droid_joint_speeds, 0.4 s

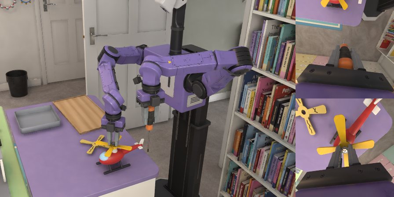R joints 105 -11 67 63 -37 -90 53, 490 129 126, 0 0 -100, -66 75 0, 21. L joints 169 47 21 106 -16 -102 138, 444 321 320, -1 0 -100, -98 17 1, 30. Torso joints 750. Base. Camera 1111 1177 939, -55 -71 -44, -81 59 4

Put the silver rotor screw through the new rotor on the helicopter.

[-0.01, 0.00, -0.01, 0.00, 0.00, 0.01, -0.01, 1.00, -0.01, 0.00, 0.00, -0.01, 0.00, 0.00, 0.00, 0.78, 0.000, 0.000, 0.000, 0.000]
